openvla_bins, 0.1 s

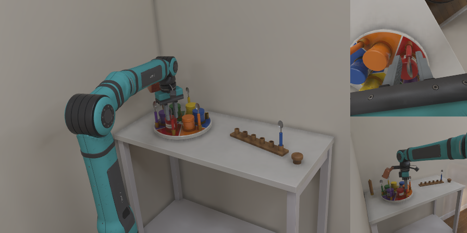R -14 -1 1719, 11 90 42, -88 28 -38, 28. Base. Camera 1690, -11 -90 -42

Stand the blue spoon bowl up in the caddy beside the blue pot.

128 116 122 128 128 128 66 128 128 128
